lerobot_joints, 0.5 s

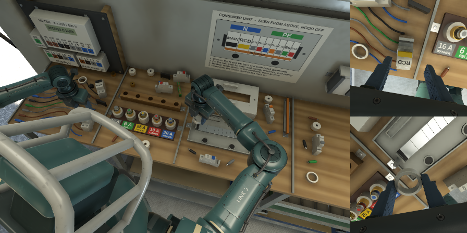R joints 91 20 -94 79 -89 86 -103, 519 -66 135, 1 0 -100, -29 -96 0, 44. L joints 96 87 -100 120 87 -84 45, 358 389 131, 5 0 -100, 19 -98 1, 57. Torso joints 384. Base. Camera 58 -196 943, 45 23 -86, 44 -90 -1
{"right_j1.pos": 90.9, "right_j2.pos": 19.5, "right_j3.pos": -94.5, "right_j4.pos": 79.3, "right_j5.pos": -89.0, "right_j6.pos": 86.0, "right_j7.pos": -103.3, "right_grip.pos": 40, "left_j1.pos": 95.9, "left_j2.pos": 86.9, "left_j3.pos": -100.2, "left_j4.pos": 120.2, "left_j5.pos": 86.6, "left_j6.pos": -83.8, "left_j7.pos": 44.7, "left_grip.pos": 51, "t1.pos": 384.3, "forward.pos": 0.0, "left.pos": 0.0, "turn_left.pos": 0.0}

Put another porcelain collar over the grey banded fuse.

{"right_j1.pos": 89.6, "right_j2.pos": 1.9, "right_j3.pos": -96.8, "right_j4.pos": 69.0, "right_j5.pos": -88.5, "right_j6.pos": 83.4, "right_j7.pos": -108.1, "right_grip.pos": 31, "left_j1.pos": 94.1, "left_j2.pos": 102.6, "left_j3.pos": -101.3, "left_j4.pos": 113.1, "left_j5.pos": 86.3, "left_j6.pos": -83.3, "left_j7.pos": 29.1, "left_grip.pos": 51, "t1.pos": 380.8, "forward.pos": -0.1, "left.pos": 0.1, "turn_left.pos": 0.0}
